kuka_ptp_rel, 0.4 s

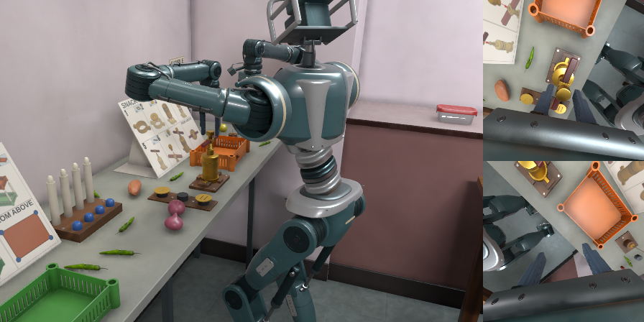R joints 102 37 -79 124 109 -100 11, 321 -103 244, 0 0 -100, 98 -18 0, 70. L joints 105 41 -93 129 104 -88 -155, 322 117 192, -1 -1 -100, -89 -47 1, 37. Torso joints 383. Base. Camera -665 1158 642, 59 -72 -36, -77 -64 3

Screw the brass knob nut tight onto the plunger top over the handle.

R: PTP_REL {A1 -0.05, A2 0.03, A3 -0.03, A4 0.06, A5 -0.07, A6 0.05, A7 0.02}
L: PTP_REL {A1 2.89, A2 -0.28, A3 -3.14, A4 -0.17, A5 1.15, A6 2.20, A7 46.19}
